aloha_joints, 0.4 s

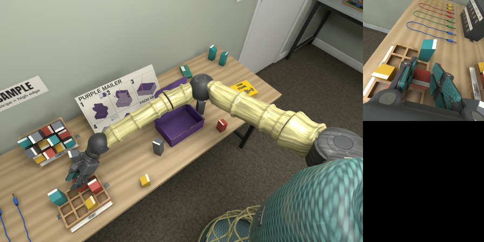R joints 77 25 86 80 86 35 -9, 905 116 115, 33 63 -71, 88 -47 -1, 39. Torso joints 742. Base. Camera 391 220 1053, 20 -52 -83, -91 -41 4
[1.339, 0.428, 1.509, 1.402, 1.501, 0.604, -0.150, 0.35, 0.742, 0.000, 0.000, 0.000]

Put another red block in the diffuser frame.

[1.314, 0.421, 1.515, 1.380, 1.506, 0.595, -0.183, 0.26, 0.742, 0.000, 0.000, 0.000]
